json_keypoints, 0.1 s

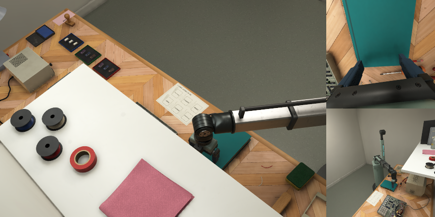R 875 93 67, 0 -1 -100, -79 62 -1, 94. Camera 891 733 1297, 10 -58 -81, -99 1 -13
{"arm": {"points": [874.7, 94.1, 187.0, 919.5, 57.8, 67.4, 829.8, 128.2, 66.7]}}

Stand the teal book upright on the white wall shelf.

{"arm": {"points": [870.2, 110.4, 171.0, 911.2, 71.0, 51.0, 829.4, 150.4, 51.1]}}
